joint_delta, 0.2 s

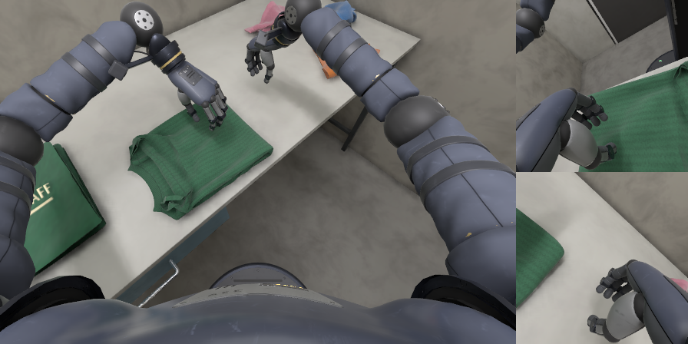R joints 70 11 -57 61 61 -67 -5, 688 -7 908, 0 0 -100, 71 71 0, 35, tips 15 21 124, 21 72 126, 4 71 125, -13 72 122, -27 74 109. L joints 68 36 -62 84 107 -92 -72, 509 135 907, 0 0 -100, 47 88 0, 35, tips 15 -22 124, 21 -72 125, 4 -72 125, -12 -72 122, -28 -74 109. Torso joints 636. Base. Head 0 60. Camera 117 0 1331, 50 0 -87, 0 -100 0

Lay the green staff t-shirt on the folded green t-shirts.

R488523495555468487578524t500487501i500513500m500514500r500513500l500513500 L503499501486492508515524t500514500i500486500m500487500r500488500l500487500 B500500500
